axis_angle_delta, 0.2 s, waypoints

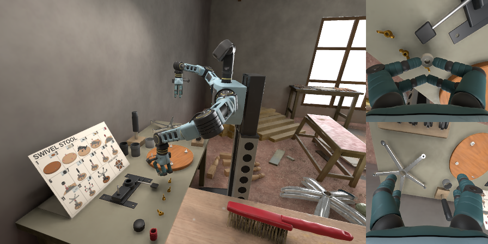R 376 -289 390, 0 0 -100, 0 100 0, 112, tips 19 -66 131, 19 66 131, -19 66 131, -19 -66 131. L 394 327 68, 0 1 -100, 65 -76 -1, 15, tips 19 16 108, 19 -16 108, -19 -6 108, -19 6 108. Base. Camera 227 1143 670, 7 -94 -34, -100 -8 2

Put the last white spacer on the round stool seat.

right position: 0.0 0.0 0.0; rotation: 0.98 0.18 0.01 0.2
left position: 3.1 -7.5 1.4; rotation: -0.92 -0.36 -0.17 0.3; gripper: 0.1; thumb: 0.0 -0.3 -0.1; index: 0.0 0.4 -0.2; middle: 0.0 0.3 -0.2; ring: 0.0 -0.3 -0.2
base: 0.0 0.0 0.0
